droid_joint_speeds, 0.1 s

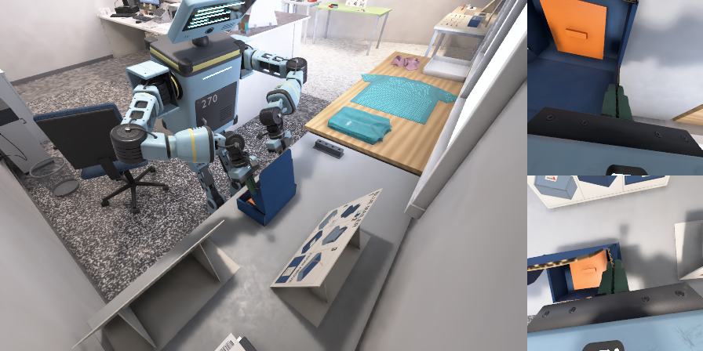R joints 101 51 -100 110 63 -68 63, 516 -241 182, 41 1 -91, 5 -100 1, 2. L joints 103 7 -103 88 66 -74 85, 518 -29 183, 41 -1 -91, 4 100 1, 2. Torso joints 498. Base. Camera 929 -694 860, -45 56 -70, 78 62 -1

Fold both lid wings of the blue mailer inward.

[-0.25, 0.10, -0.05, 0.55, -1.06, -0.13, 1.16, 1.00, -0.05, -0.10, -0.21, 0.41, -0.70, -0.23, 1.08, 1.00, -0.001, 0.000, 0.000, 0.00]
